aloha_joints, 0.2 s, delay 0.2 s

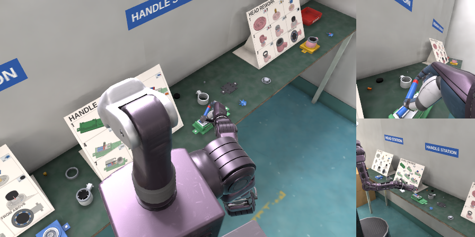R joints -3 16 23 90 17 -27 39, 496 -404 104, 65 16 -74, 55 -77 32, 29, tips 13 11 104, 12 67 105, 5 38 53, -9 36 47, -18 35 43. Torso joints 743. Base. Camera -155 56 1025, 56 -28 -78, -45 -89 0
[-0.052, 0.278, 0.404, 1.577, 0.300, -0.476, 0.675, 0.36, 0.013, 0.011, 0.104, 0.012, 0.067, 0.105, 0.005, 0.038, 0.053, -0.009, 0.036, 0.047, -0.018, 0.035, 0.043, 0.743, 0.000, 0.000, 0.000]

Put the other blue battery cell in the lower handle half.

[0.050, 0.157, 0.470, 1.626, -0.003, -0.776, 0.872, 0.18, 0.013, 0.023, 0.103, 0.013, 0.056, 0.104, 0.005, 0.038, 0.053, -0.009, 0.035, 0.048, -0.018, 0.035, 0.043, 0.743, 0.000, 0.000, 0.000]
